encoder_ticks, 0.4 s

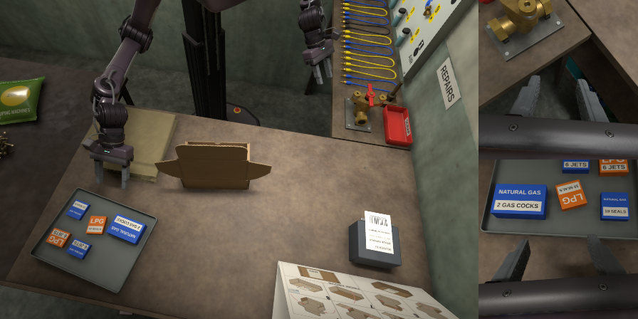R joints -27 15 54 104 -33 -50 50, 303 -656 93, 40 -52 -76, -80 -60 0, 71. L joints -6 40 -31 129 -9 -73 57, 444 151 135, 62 0 -79, 0 -100 0, 44. Torso joints 841. Base. Camera 798 -597 857, -35 33 -87, 65 76 3
1746,2218,2666,3234,1674,1475,2612,71,1985,2499,1698,3515,1950,1222,2695,44,841,0,0,2048

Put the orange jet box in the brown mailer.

1825,2362,2705,2961,1683,1562,2558,68,1985,2499,1698,3515,1951,1222,2695,44,841,0,0,2048
